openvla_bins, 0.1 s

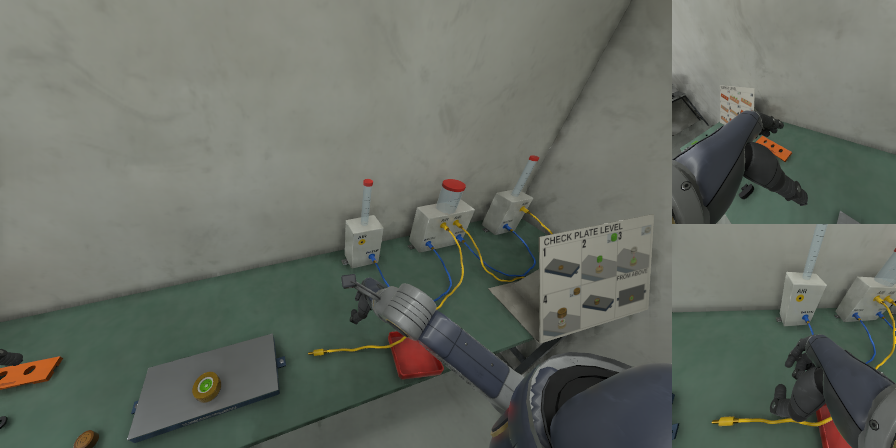R 47 212 606, -43 67 60, 26 -55 80, 16, tips 17 25 107, 17 69 108, 7 43 74, -10 40 66, -21 39 59. L -523 172 353, -2 40 92, 90 41 -15, 96, tips 15 12 123, 21 -106 124, 4 -106 125, -13 -107 122, -28 -104 102. Base. Camera 664, 0 -80 -61

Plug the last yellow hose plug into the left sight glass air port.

116 140 125 130 116 121 45 128 128 128 128 128 128 128 128 128 128 128 128 128 128 128 128 128 128 128 128 128 255 128 128 128 128 128 128 128 128 128 128 128 128 128 128 128 128 128 128
